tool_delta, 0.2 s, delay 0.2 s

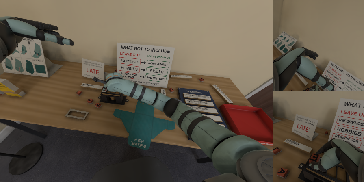R -189 430 399, -60 80 1, 14 10 98, 14, tips 13 21 104, 13 56 105, 5 38 53. L -187 87 255, 64 36 67, 71 4 -70, 81, tips 13 10 103, 18 -89 104, 3 -89 105. Base. Camera 1343, 2 75 66, 100 -3 0

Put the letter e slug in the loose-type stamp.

R500503504499502500486t501513497i502487496m500499501 L500500500 B500500500
